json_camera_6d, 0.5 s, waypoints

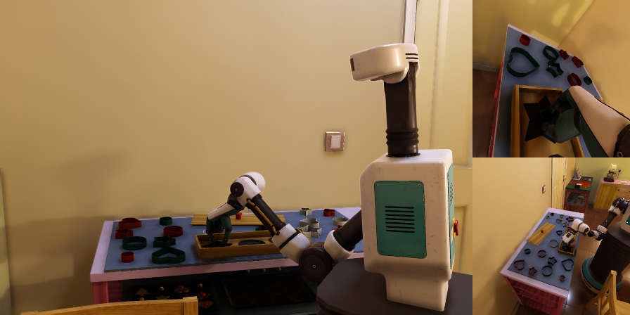R -56 271 1448, 0 99 16, -91 -7 40, 10, tips 16 29 124, 15 65 125, 7 44 67, -10 42 59, -22 40 54. Base. Camera 532, 0 -99 -16
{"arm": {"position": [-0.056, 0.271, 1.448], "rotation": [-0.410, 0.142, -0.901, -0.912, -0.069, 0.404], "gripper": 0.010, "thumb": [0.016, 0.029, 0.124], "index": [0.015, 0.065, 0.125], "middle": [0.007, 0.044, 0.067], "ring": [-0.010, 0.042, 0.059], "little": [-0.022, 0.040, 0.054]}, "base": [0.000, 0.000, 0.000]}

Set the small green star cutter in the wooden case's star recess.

{"arm": {"position": [-0.055, 0.239, 1.446], "rotation": [-0.410, 0.142, -0.901, -0.912, -0.069, 0.404], "gripper": 0.032, "thumb": [0.015, 0.012, 0.124], "index": [0.015, 0.081, 0.125], "middle": [0.007, 0.044, 0.069], "ring": [-0.010, 0.042, 0.062], "little": [-0.021, 0.040, 0.057]}, "base": [0.000, 0.000, 0.000]}
